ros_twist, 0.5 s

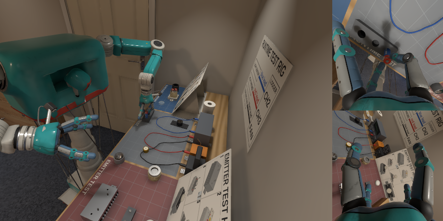R 465 -223 311, 60 72 -34, 79 -60 11, 126, tips 0 -73 123, 72 0 123, 0 72 123, -72 0 123. L 335 257 74, -1 0 -100, 99 11 -1, 19, tips 0 16 123, 96 0 109, 0 -17 123, -93 0 111. Base. Camera 804 -423 664, -36 73 -58, 88 47 5

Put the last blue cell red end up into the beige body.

right_twist: {linear: {x: 0.000, y: 0.000, z: 0.000}, angular: {x: 0.00, y: 0.00, z: 0.00}}
right_gripper: {position: 0.126}
right_thumb: {thumb_x: 0.000, thumb_y: 0.000, thumb_z: 0.000}
right_index: {index_x: 0.000, index_y: 0.000, index_z: 0.000}
right_middle: {middle_x: 0.000, middle_y: 0.000, middle_z: 0.000}
right_ring: {ring_x: 0.000, ring_y: 0.000, ring_z: 0.000}
left_twist: {linear: {x: -0.001, y: 0.000, z: -0.009}, angular: {x: 0.00, y: 0.00, z: 0.00}}
left_gripper: {position: 0.000}
left_thumb: {thumb_x: 0.000, thumb_y: -0.007, thumb_z: -0.001}
left_index: {index_x: 0.000, index_y: 0.000, index_z: 0.000}
left_middle: {middle_x: 0.000, middle_y: 0.008, middle_z: -0.002}
left_ring: {ring_x: 0.000, ring_y: 0.000, ring_z: 0.000}
cmd_vel: {linear: {x: 0.000, y: 0.000}, angular: {z: 0.000}}
